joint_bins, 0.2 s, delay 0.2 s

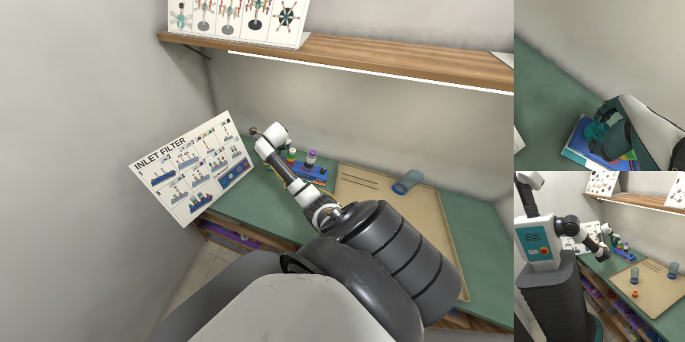R joints 14 30 93 -2 -86 59, 464 -495 80, 0 0 -100, 49 -87 0, 35, tips 14 21 124, 24 71 125, 6 70 125, -10 43 56, -22 42 51. Torso joints 392. Base. Head -38 50. Camera 59 -52 669, 49 -39 -77, -62 -79 1

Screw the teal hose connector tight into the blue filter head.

117 156 126 193 164 60 99 128 128 128 128 128 128 128 130 128 128 128 129 129 126 130 128 128 128 128 128 128
